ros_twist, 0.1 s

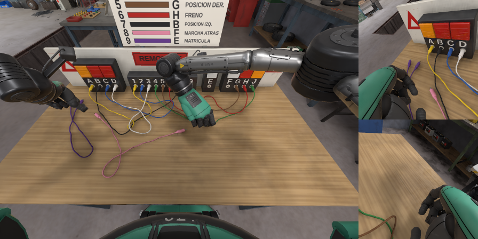R 415 -86 81, 14 -22 -97, -82 -57 1, 13, tips 17 27 106, 17 67 108, 6 43 74, -10 40 66, -21 39 60. L 433 333 135, 19 -16 -97, -64 -77 1, 13, tips 17 -27 107, 17 -66 108, 6 -43 74, -9 -40 66, -22 -39 59. Base. Head 0 46. Camera 128 1 451, 61 0 -79, 0 -100 0

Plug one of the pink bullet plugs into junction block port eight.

right_twist: {linear: {x: -0.017, y: 0.215, z: -0.079}, angular: {x: -0.01, y: 0.02, z: -0.89}}
right_gripper: {position: 0.013}
right_thumb: {thumb_x: 0.000, thumb_y: 0.000, thumb_z: 0.000}
right_index: {index_x: 0.000, index_y: 0.000, index_z: 0.000}
right_middle: {middle_x: 0.000, middle_y: 0.000, middle_z: 0.000}
right_ring: {ring_x: 0.000, ring_y: 0.000, ring_z: 0.000}
right_little: {little_x: 0.000, little_y: 0.000, little_z: 0.000}
left_twist: {linear: {x: 0.002, y: 0.039, z: 0.008}, angular: {x: 0.00, y: 0.00, z: 0.00}}
left_gripper: {position: 0.013}
left_thumb: {thumb_x: 0.000, thumb_y: 0.000, thumb_z: 0.000}
left_index: {index_x: 0.000, index_y: 0.000, index_z: 0.000}
left_middle: {middle_x: 0.000, middle_y: 0.000, middle_z: 0.000}
left_ring: {ring_x: 0.000, ring_y: 0.000, ring_z: 0.000}
left_little: {little_x: 0.000, little_y: 0.000, little_z: 0.000}
cmd_vel: {linear: {x: 0.000, y: 0.000}, angular: {z: 0.00}}
head: {pan: 0.00, tilt: 0.00}
